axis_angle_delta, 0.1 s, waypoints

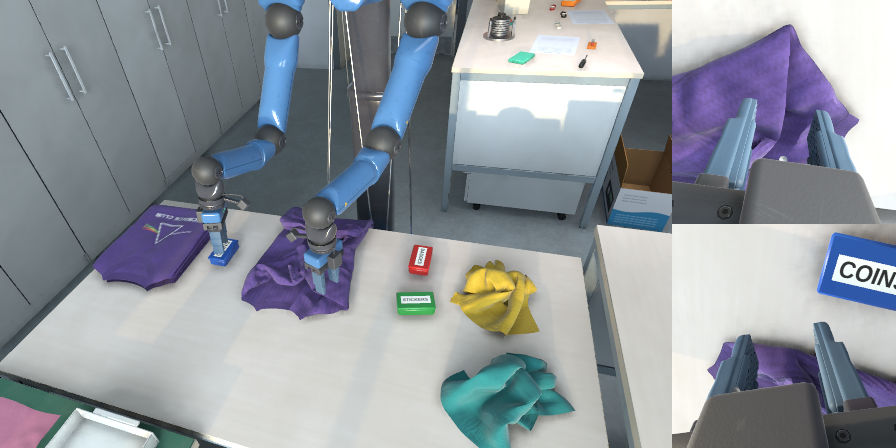R 630 -246 916, 17 0 -99, -91 -37 -16, 46. L 662 82 876, 4 1 -100, 94 -35 4, 42. Base. Camera 1386 421 1713, -72 -30 -63, -32 94 -8

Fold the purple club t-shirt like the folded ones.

right position: 0.0 0.0 -0.1; rotation: 0.11 0.10 -0.99 5.6; gripper: 4.9
left position: 0.0 -0.2 -0.7; rotation: -0.03 0.26 0.97 4.9
base: 0.0 0.0 0.0
